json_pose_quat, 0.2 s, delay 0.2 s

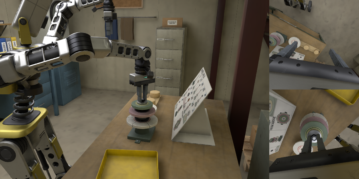R 554 -26 189, 0 0 -100, -83 -56 0, 18. L 367 374 458, 0 0 -100, 0 100 0, 110. Base. Camera 530 -949 544, -1 95 -32, 100 1 -1
{"right": {"position": [0.554, -0.026, 0.189], "rotation": [0.001, 0.883, -0.469, -0.001], "gripper": 0.018}, "left": {"position": [0.367, 0.374, 0.458], "rotation": [0.000, -0.001, 1.000, 0.000], "gripper": 0.110}, "base": [0.000, 0.000, 0.000]}

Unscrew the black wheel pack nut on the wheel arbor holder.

{"right": {"position": [0.554, -0.026, 0.190], "rotation": [0.001, 0.999, -0.042, -0.001], "gripper": 0.000}}
